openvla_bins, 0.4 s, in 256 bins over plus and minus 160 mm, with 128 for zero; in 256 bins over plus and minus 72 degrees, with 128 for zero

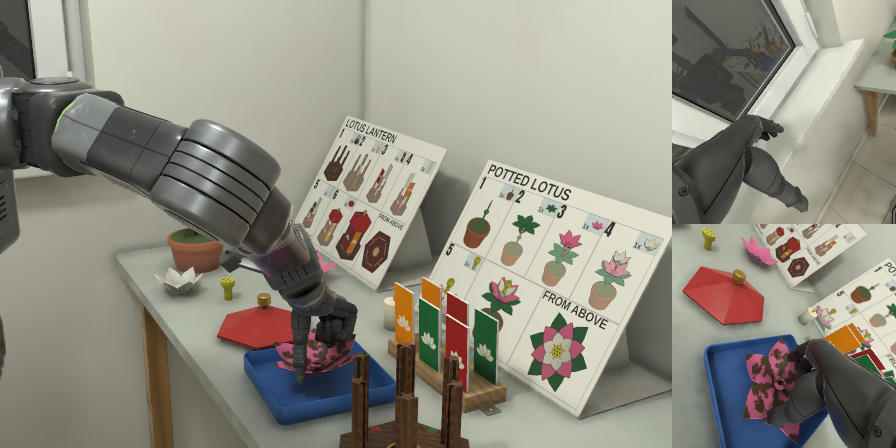R -28 199 1203, 0 96 29, 46 -26 85, 54, tips 15 0 125, 15 92 126, 6 45 63, -10 43 56, -22 42 51. L -794 -185 1383, 0 95 30, 0 30 -95, 96, tips 15 12 123, 21 -106 124, 4 -106 125, -13 -107 122, -28 -104 102. Camera 591, 0 -95 -30

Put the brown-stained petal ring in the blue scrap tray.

128 140 132 128 128 128 96 129 136 127 129 120 127 128 128 128 127 129 128 128 129 127 128 128 128 128 128 128 255 128 128 128 128 128 128 128 128 128 128 128 128 128 128 128
